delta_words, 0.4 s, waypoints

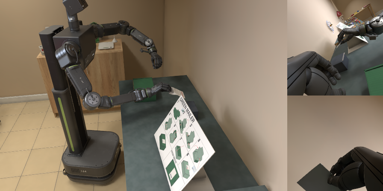R 142 719 1211, 92 38 7, 38 -93 5, 0, tips 13 37 104, 18 46 105, 3 45 105, -10 41 101, -23 42 92. L 66 702 1509, 2 92 -39, -44 36 83, 15, tips 12 -23 104, 17 -51 105, 3 -49 105, -10 -47 102, -23 -53 92. Base. Camera 1662, -2 53 85, 100 3 0

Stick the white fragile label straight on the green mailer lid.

R left 75 up 15 away 88 tipnear 1 tipright 6t502510497i499494498m500496498r501499499l500500500 L left 33 down 38 away 22 tipaway 14 cw 13 tipleft 2 close 13t500494500i500508500m500507500r500505500l500509500 B500500500
